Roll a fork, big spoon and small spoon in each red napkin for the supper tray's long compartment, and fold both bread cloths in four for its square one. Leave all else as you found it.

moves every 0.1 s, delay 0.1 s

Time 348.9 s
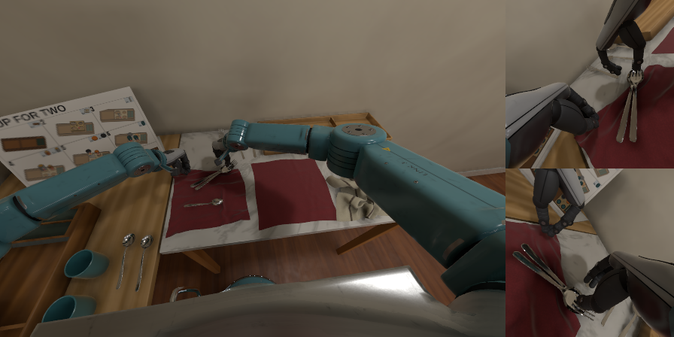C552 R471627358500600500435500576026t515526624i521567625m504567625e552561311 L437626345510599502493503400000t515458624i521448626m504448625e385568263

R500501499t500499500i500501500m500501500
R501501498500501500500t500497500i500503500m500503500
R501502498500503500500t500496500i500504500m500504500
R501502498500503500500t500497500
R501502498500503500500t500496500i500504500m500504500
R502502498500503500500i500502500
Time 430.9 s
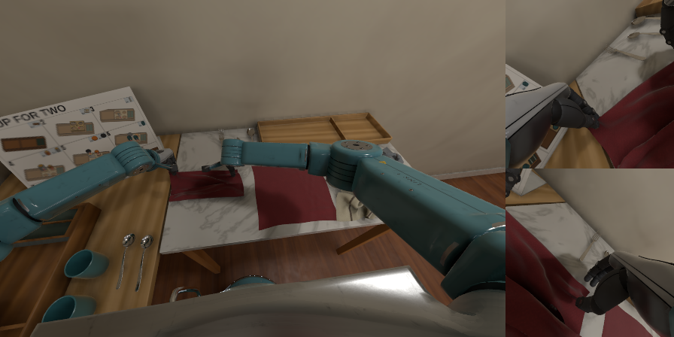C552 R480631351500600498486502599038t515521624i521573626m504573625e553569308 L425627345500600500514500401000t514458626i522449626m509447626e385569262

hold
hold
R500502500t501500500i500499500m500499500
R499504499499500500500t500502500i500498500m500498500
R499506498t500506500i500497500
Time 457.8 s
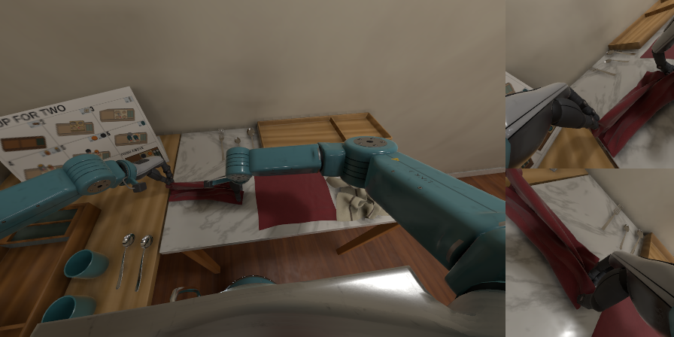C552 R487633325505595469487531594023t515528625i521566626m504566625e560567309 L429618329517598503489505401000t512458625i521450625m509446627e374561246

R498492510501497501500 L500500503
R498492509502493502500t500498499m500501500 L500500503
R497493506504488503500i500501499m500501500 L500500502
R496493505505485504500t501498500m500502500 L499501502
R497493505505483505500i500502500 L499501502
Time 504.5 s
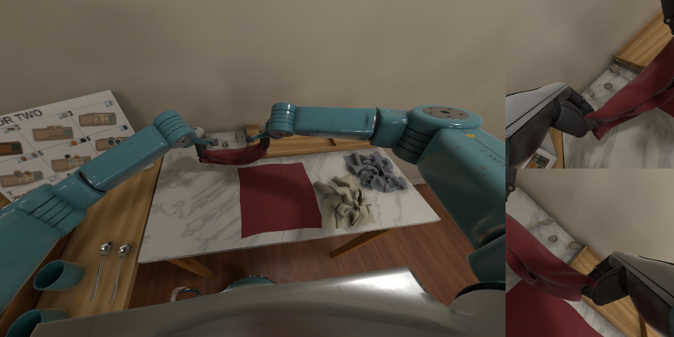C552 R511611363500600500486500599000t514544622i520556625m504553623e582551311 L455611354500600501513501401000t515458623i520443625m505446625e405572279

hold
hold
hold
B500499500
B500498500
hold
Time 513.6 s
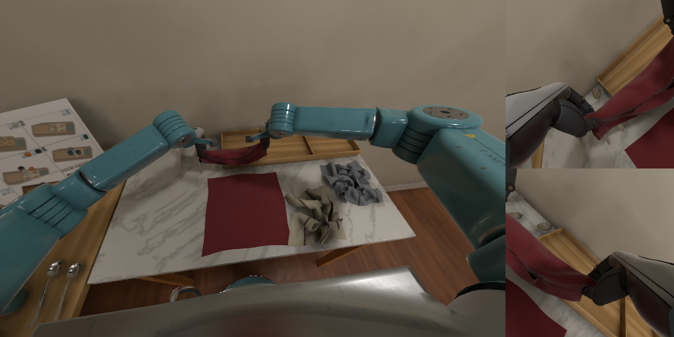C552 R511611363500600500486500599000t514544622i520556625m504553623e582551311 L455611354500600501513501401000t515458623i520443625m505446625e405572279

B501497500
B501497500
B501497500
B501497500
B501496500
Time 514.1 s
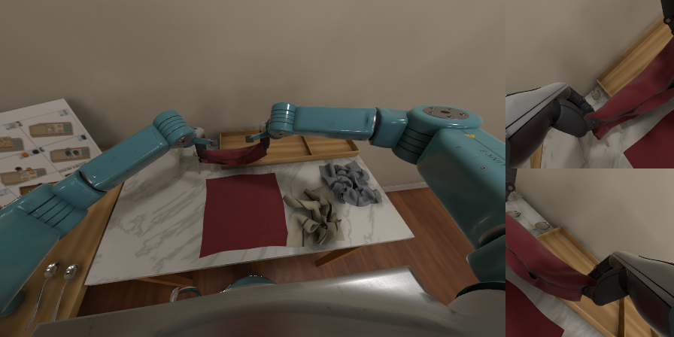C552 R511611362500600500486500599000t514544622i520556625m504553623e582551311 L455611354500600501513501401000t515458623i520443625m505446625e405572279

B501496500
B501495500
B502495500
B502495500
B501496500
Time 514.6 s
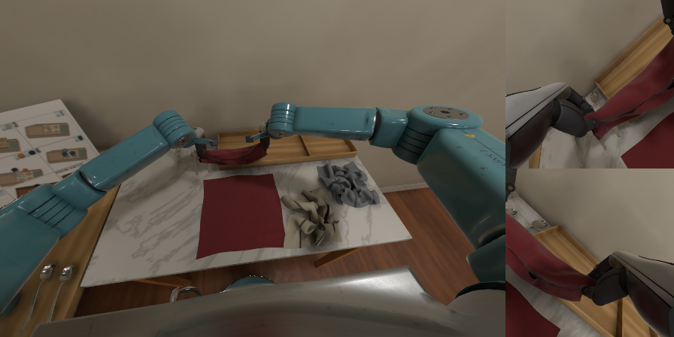C552 R511611363500600500486500599000t514544622i520556625m504553623e582551311 L455611354500600501513501401000t515458623i520443625m505446625e405572279

B501495500
B502495500
B502495500
B501495500
B501495500
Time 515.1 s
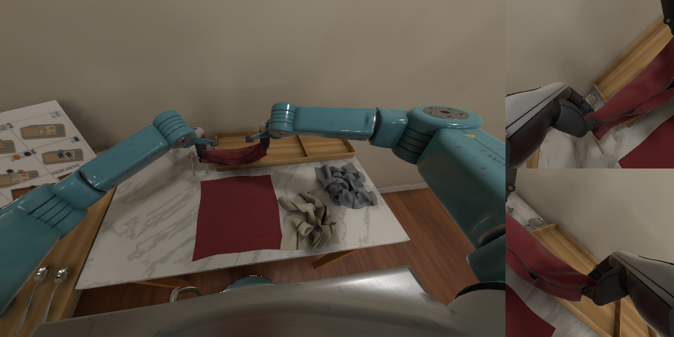C552 R511611362500600500486500599000t514544622i520556625m504553623e582551311 L455611354500600501513500401000t515458623i520443625m505446625e405572279

B502495500
B502495500
B502495500
B501495500
B501495500
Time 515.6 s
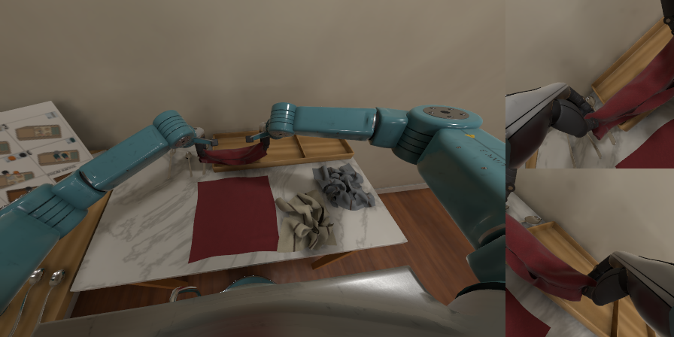C552 R511611362500600500486500599000t514544622i520556625m504553623e582551311 L455611354500600501513501401000t515458623i520443625m505446625e405572279

B501495500
B501496500
B501496500
B502496500
B502496501
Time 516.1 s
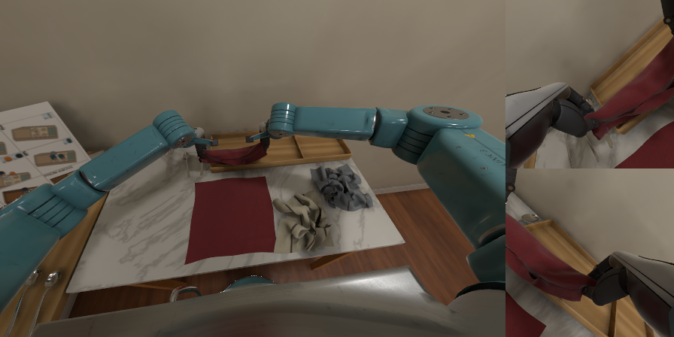C552 R511611363500600500486500599000t514544622i520556625m504553623e583551311 L455611354500600501513501401000t515458623i520443625m505446625e405572279

B501497500
B500497500
B501497500
hold
B501498500
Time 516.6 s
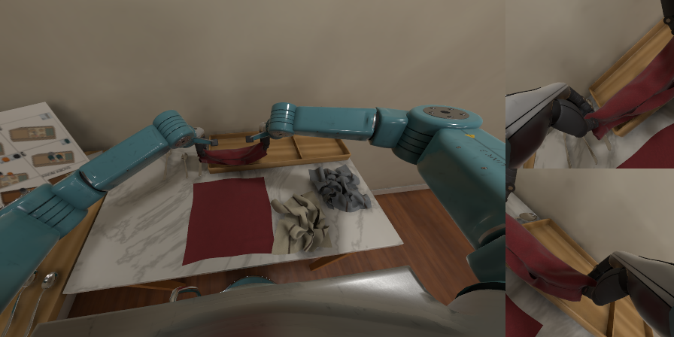C552 R511611362500600500486500599000t514544622i520556625m504553623e582551311 L455611354500600501513501401000t515458623i520443625m505446625e405572279

hold
B500499500
hold
B500499500
hold
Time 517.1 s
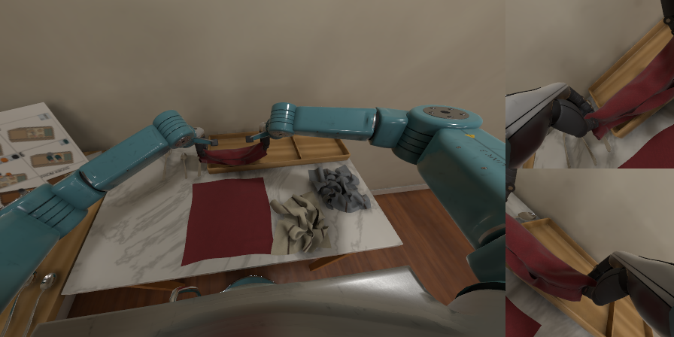C552 R511611362500600500486500599000t514544622i520556625m504553623e582551311 L455611354500600501513501401000t515458623i520443625m505446625e405572279

hold
hold
B501499500
hold
B500498500
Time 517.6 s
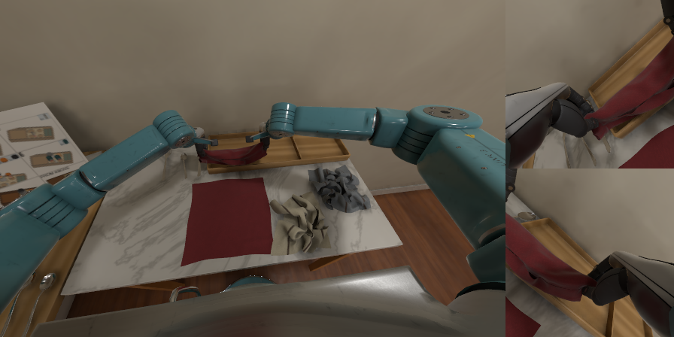C552 R511611363500600500486500599000t514544622i520556625m504553623e583551311 L455611354500600501513501401000t515458623i520443625m505446625e405572279

B500497500
B501497500
B501497500
B501497500
B501497500
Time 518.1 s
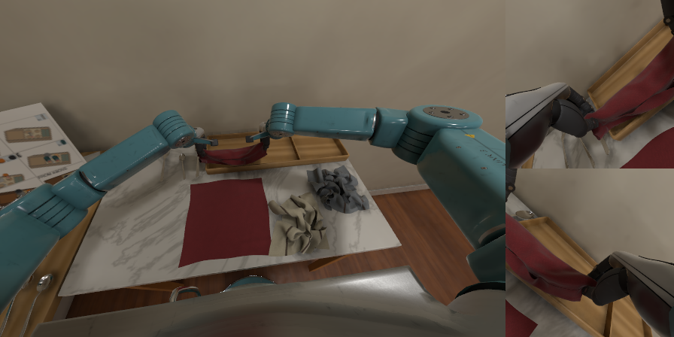C552 R511611362500600500486500599000t514544622i520556625m504553623e582551311 L455611354500600501513501401000t515458623i520443625m505446625e405572279

B501497500
B501496500
B501496500
B502495500
B502495500
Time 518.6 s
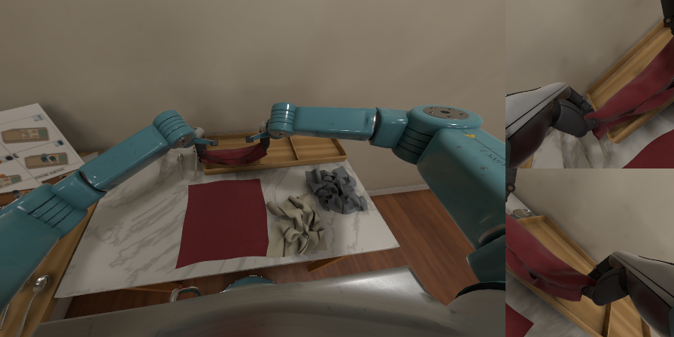C552 R511611362500600500486500599000t514544622i520556625m504553623e582551311 L455611354500600501513501401000t515458623i520443625m505446625e405572279

B501495500
B501495500
B502495500
B502495500
B501495500
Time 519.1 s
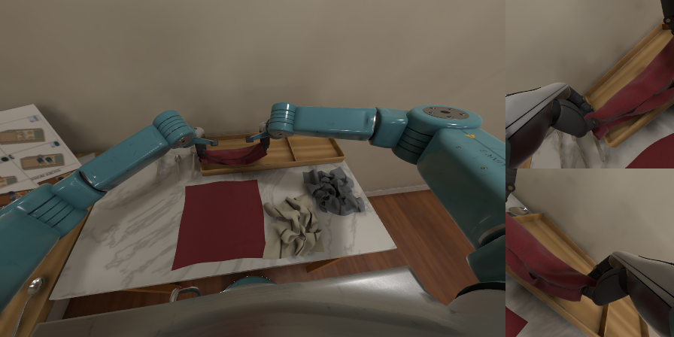C552 R511611363500600500486500599000t514544622i520556625m504553623e582551311 L455611354500600501513501401000t515458623i520443625m505446625e405572279

B501495500
B502495500
B502495500
B501495500
B501495500
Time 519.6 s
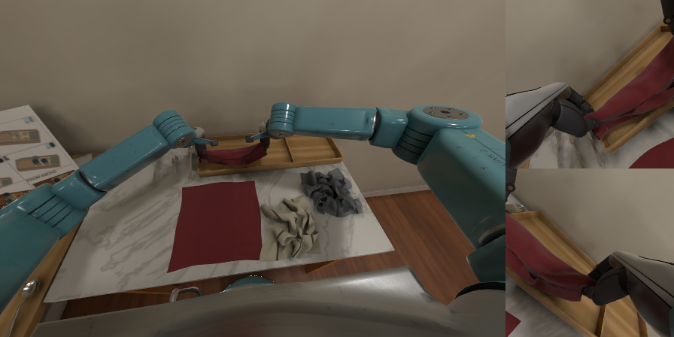C552 R511611362500600500486500599000t514544622i520556625m504553623e582551310 L455611354500600501513500401000t515458623i520443625m505446625e405572278

B502496500
B502496500
B501496500
B501495500
B501496500
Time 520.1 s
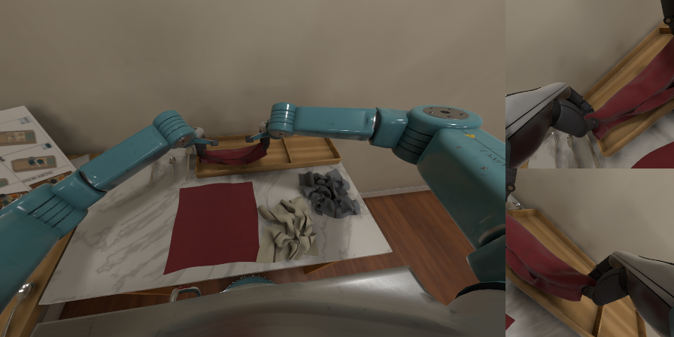C552 R511611362500600500486500599000t514544622i520556625m504553623e582551311 L455611354500600501513500401000t515458623i520443625m505446625e405572279

B501496500
B501497500
B501497500
B501497500
B501497500
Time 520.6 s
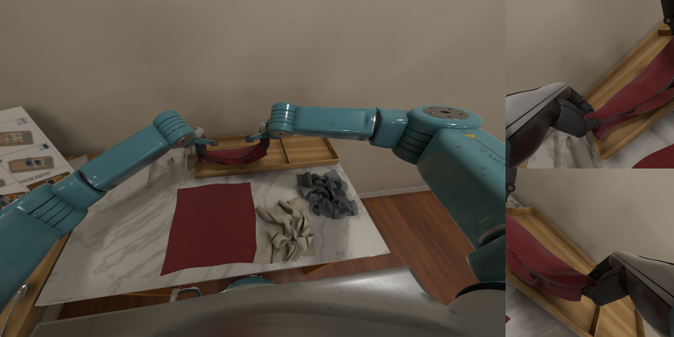C552 R511611363500600500486500599000t514544622i520556625m504553623e582551311 L455611354500600501513501401000t515458623i520443625m505446625e405572279

hold
B500499500
B500499500
hold
B501499500
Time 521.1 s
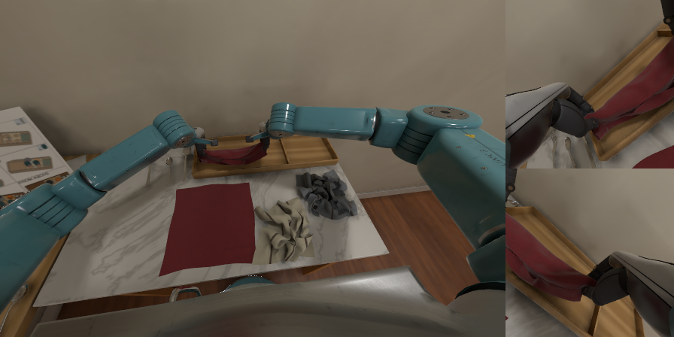C552 R511611363500600500486500599000t514544622i520556625m504553623e582551311 L455611354500600501513501401000t515458623i520443625m505446625e405572279

hold
B501497500
B501495500
hold
hold
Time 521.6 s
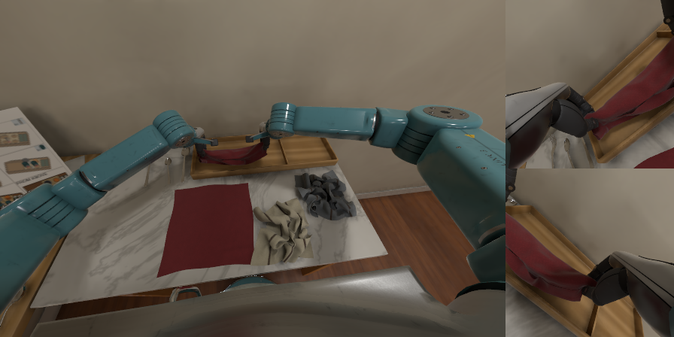C552 R511611362500600500486500599000t514544622i520556625m504553623e582551311 L455611354500600501513501401000t515458623i520443625m505446625e405572279

hold
hold
hold
hold
hold
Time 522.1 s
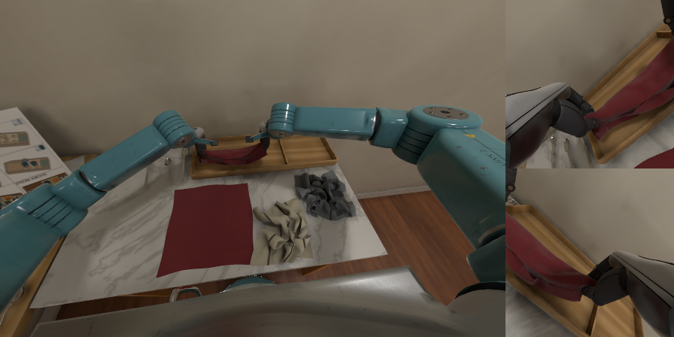C552 R511611362500600500486500599000t514544622i520556625m504553623e582551311 L455611354500600501513501401000t515458623i520443625m505446625e405572279

hold
hold
R500500502501500500500 L500500502501500500500
R500501505502500500500 L500501505502500500500
R499501510503500500500 L500501510503500501500
R499502514505500501500 L499502515505500501500
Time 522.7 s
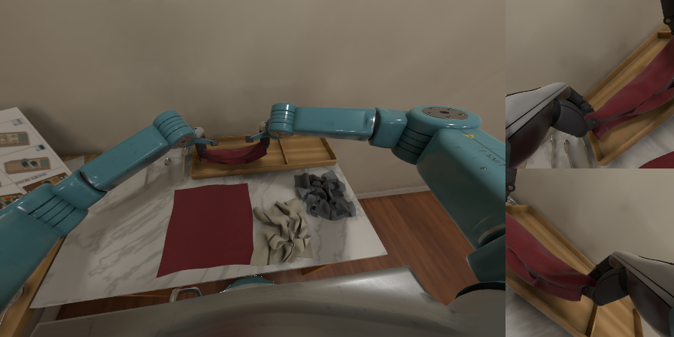C552 R511611364500600502486498599000t514544622i520556625m504553623e582551311 L455611355500600502513502401000t515458623i520443625m505446625e405572279

R499502519507500501500 L499502519507500501500
R499502520507500501500 L498503520507500501500
R499502521508500501500 L498502521508500501500
R499503522508500501500 L499502522508499501500
R499503522508500501500 L499503522508499501500
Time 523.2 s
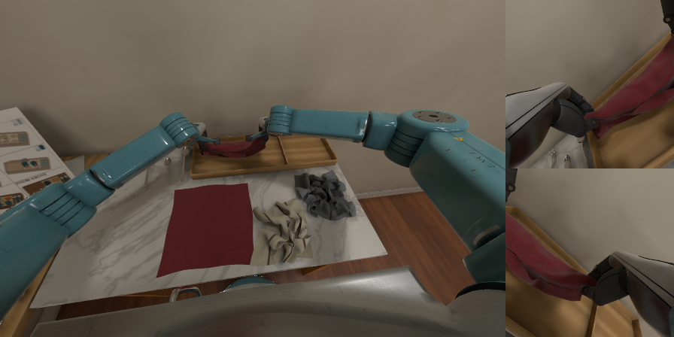C552 R510613374498599513486487598000t514544622i520556625m504553623e580554311 L454612365498599513513513402000t515458623i520443625m505446625e408573280

R499502522508500501500 L499503522508500501500
R499503521508500501500e492503501 L498503521508500501500
R498503520508500501500 L499504520508500501500
R498504517507500501500 L499505518507500501500
R499508514505500501500 L499508514505500500500
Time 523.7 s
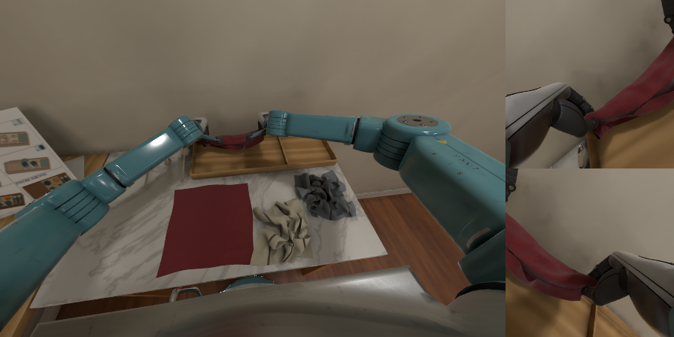C552 R509614386497596527486473595000t514544622i520556625m504553623e575556311 L453614378496596527513527405000t515458623i520443625m505446625e414574282

R500510511504500501500 L499510510503500500500
R500511507 L499511507503500500500
R499512505502500500500 L499511506
R499512505 L499512505502500500500
R500512504502500500500 L500512503
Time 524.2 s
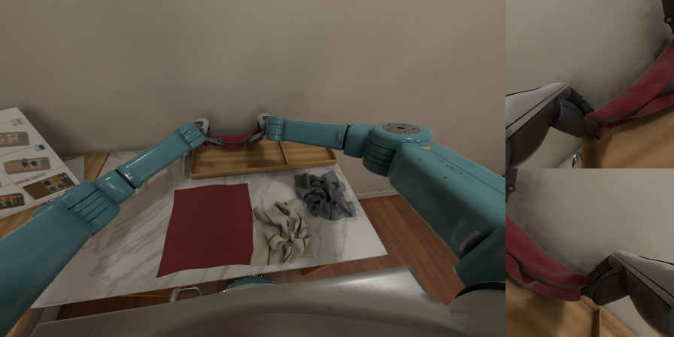C552 R509619391496595532487467594000t514544622i520556625m504553623e571561311 L452619383496595532513533406000t515458623i520443625m505446625e418576283

R500510502 L500511501501500501500
R500508499 L500508499502500501500e501502499
R500507496501500501500 L500507497e498502498
R501506495502500501500 L500506496
R501506495502500500500 L500506494501500500500
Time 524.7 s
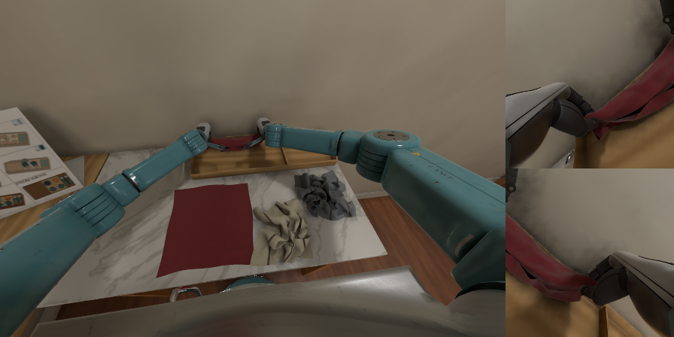C552 R509625391495594535487465593000t514544622i520556625m504553623e570565309 L452625383495594535513535407000t515458623i520443625m505446625e419578282

R501505494502500500500 L501505494502500500500
R501505493502500500500 L501506493503500500500
R501505493502500500500 L501505493503500500500
R501505493502500501500 L501505493502500500500
R501505493503500501500 L501504493502500500500
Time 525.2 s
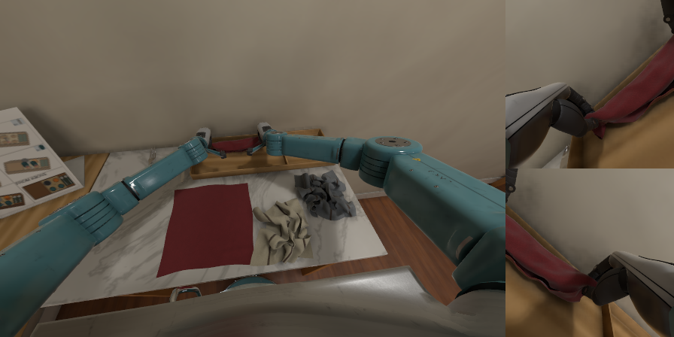C552 R509628388495592538487461591000t514544622i520556625m504553623e572568308 L453628380495592538513539409000t515458623i520443625m505446625e417581279

R501505493503500500500e504503498 L501505493503500500500
R501505493503500500500 L501505493503500501500
R501505493503500500500 L501505493503500501500
R501506493502500500500 L501505493503500500500
R501505493502500501500 L501505493503499500500
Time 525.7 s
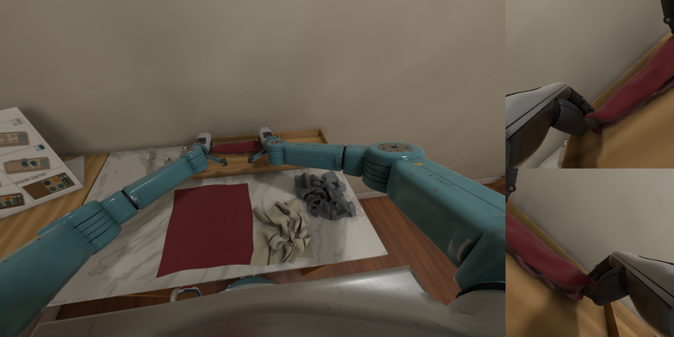C552 R510630385494590543487457589000t514544622i520556625m504553623e574570306 L453630377494590543512543411000t515458623i520443625m505446625e417584276

R501505494503500501500 L501505494
R501505495 L500505495502500500500
R500503496502500500500 L500503497
R500502498 L500502498501500500500
R500502499 L500501499
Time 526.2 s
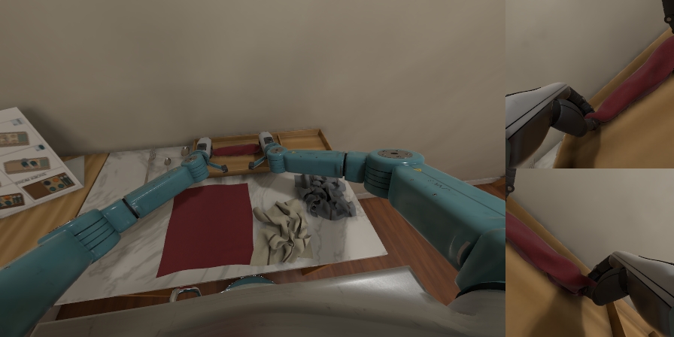C552 R510632382493588547488453587000t514544622i520556625m504553623e575573304 L454632374494588546513547412000t515458623i520443625m505446625e416587273

hold
hold
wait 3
Rt504524488i499479490m500493497 Lt504474487i500520491m500509495
R501500500t503512495i500487495m500497499 Lt502486495i500512496m500504498
Rt501495501i500499499m500504501 L500499500t500503500i502501499m500497500
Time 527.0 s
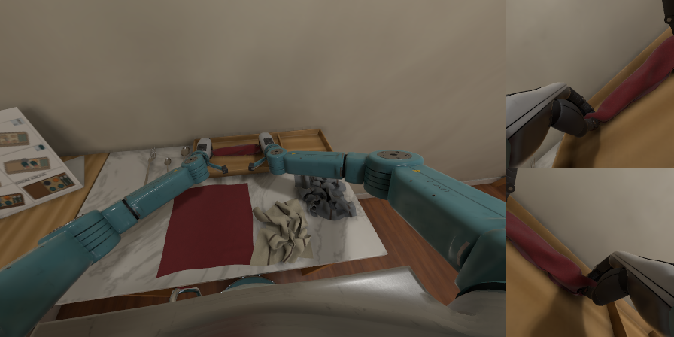C552 R510632382493588547488453587000t515544622i521556625m504553624e575573304 L454632374494588546513547413000t515458623i518443625m504446624e416587273

R500499500t500490502i500503500m500506501 Lt500508501i502498500m500494501
Rt500489502i499504500m500507501 Lt499509501i502497500m500493501
Rt500491502m500504501 Lt499508502
Rt500494501i500504500m500504501 Lt500506501i501496500m500496500
Rt500497500 L499500500
